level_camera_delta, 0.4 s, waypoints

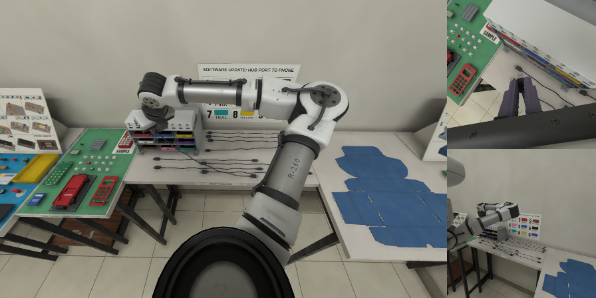R -246 394 443, -37 86 35, 70 1 71, 11. Base. Head 0 49. Camera 620, 0 75 66, 100 0 0

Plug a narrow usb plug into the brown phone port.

R426588518499554499489 B500500500 E499500
